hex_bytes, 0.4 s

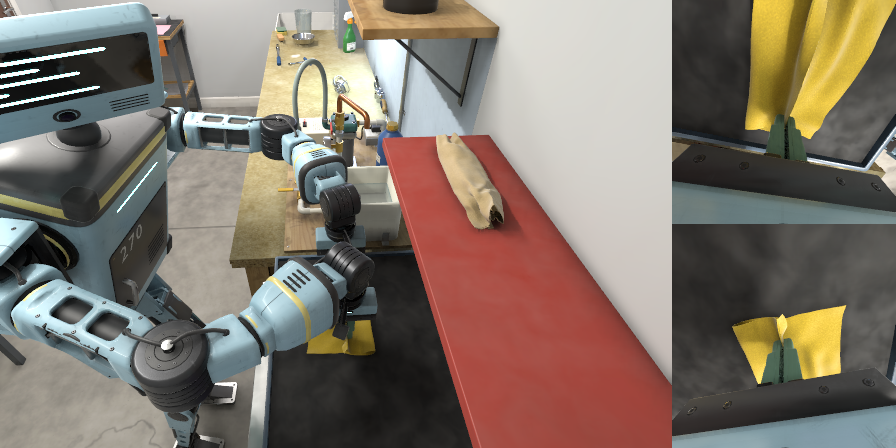R 25 720 456, 0 100 0, -100 0 -7, 2. L 15 717 633, 2 100 0, -100 2 -6, 2. Base. Camera 746, 0 67 74, 100 0 0

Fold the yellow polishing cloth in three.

8048306CF85B808800F3D7FD83C6C18598137FFFFF800800800
